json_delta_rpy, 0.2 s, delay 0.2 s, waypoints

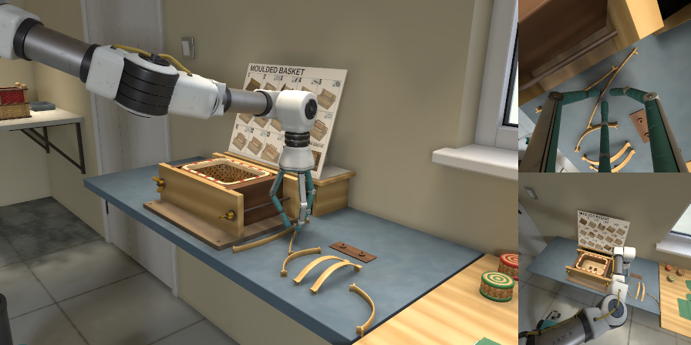R 596 -568 38, 0 0 -100, 43 -90 0, 22, tips 0 -17 200, 15 9 199, -15 9 199. Base. Camera -231 -1215 483, 70 65 -28, 68 -73 0

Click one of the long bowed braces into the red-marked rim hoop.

{"arm": {"position": {"x": 0.0, "y": 0.0, "z": -24.0}, "rotation": {"roll": 0.1, "pitch": 0.1, "yaw": 1.0}, "thumb": {"thumb_x": 0.0, "thumb_y": 0.4, "thumb_z": -0.6}, "index": {"index_x": 0.3, "index_y": 0.2, "index_z": 0.1}, "middle": {"middle_x": -0.9, "middle_y": 0.4, "middle_z": 0.2}}, "base": {"forward": -0.4, "left": 0.7, "turn_left": 0.0}}
